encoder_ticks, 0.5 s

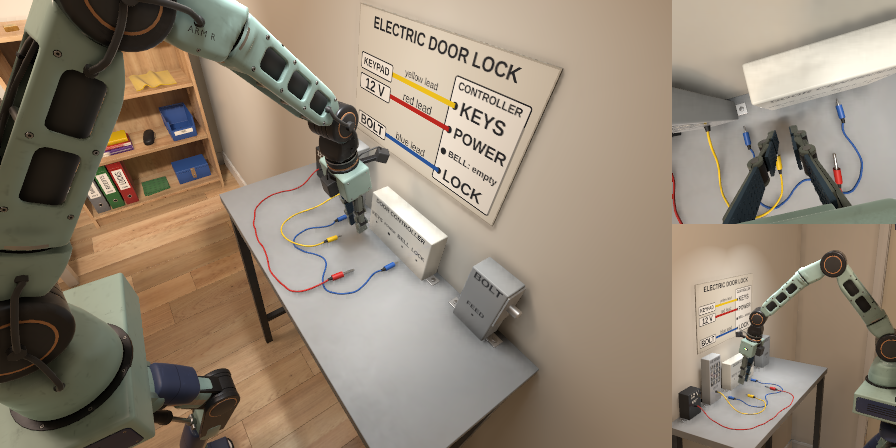R joints -16 34 0 101 -5 32 16, 578 146 66, 24 2 -97, 7 -100 -1, 22. Torso joints 353. Base. Camera 260 -351 615, 34 64 -69, 89 -46 0
1864,2430,2048,3195,1994,2414,2228,22,353,0,0,2048

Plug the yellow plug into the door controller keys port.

1764,2378,1997,3305,1970,2357,2355,28,353,0,0,2048
